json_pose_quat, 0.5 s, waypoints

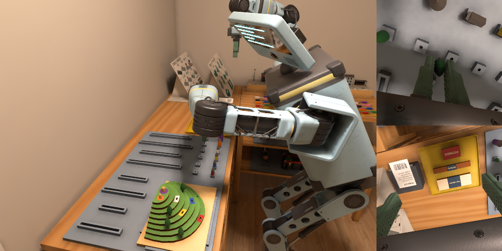R 352 -251 395, 0 0 -100, 0 100 0, 110. L 453 57 73, 0 0 -100, -17 99 0, 15. Base. Camera 288 1016 635, 21 -86 -46, -97 -23 -2
{"right": {"position": [0.352, -0.251, 0.395], "rotation": [0.000, 0.000, -1.000, -0.001], "gripper": 0.110}, "left": {"position": [0.453, 0.057, 0.073], "rotation": [0.000, 0.085, -0.996, 0.001], "gripper": 0.015}, "base": [0.000, 0.000, 0.000]}

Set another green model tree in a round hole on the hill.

{"left": {"position": [0.434, 0.240, 0.093], "rotation": [0.001, 0.085, -0.996, 0.001], "gripper": 0.011}}
